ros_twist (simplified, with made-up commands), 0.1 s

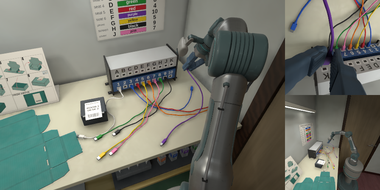R 633 -205 198, 36 32 -88, 6 93 37, 12. Base. Camera -94 175 724, 73 -15 -67, -22 -97 -2

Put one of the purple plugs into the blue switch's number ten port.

twist: {linear: {x: 0.106, y: 0.028, z: -0.205}, angular: {x: 0.08, y: 0.02, z: 0.50}}
gripper: {position: 0.006}
cmd_vel: {linear: {x: 0.000, y: 0.000}, angular: {z: 0.00}}
